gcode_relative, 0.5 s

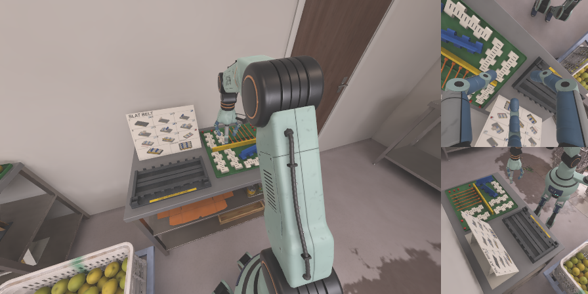R 448 -246 1077, 0 1 -100, 25 97 1, 65, tips 0 -43 147, 34 20 147, -34 20 147. Base. Head -41 41. Camera 37 155 1514, 56 -49 -66, -66 -75 0

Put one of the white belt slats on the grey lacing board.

G91 G1 X40.1 Y-61.8 Z-51.5 A0.0 B0.2 C-5.4 S59.2
M100 (thumb) 0.0 2.7 0.5
M100 (index) -1.6 -1.2 -0.2
M100 (middle) 1.6 -1.1 -0.2
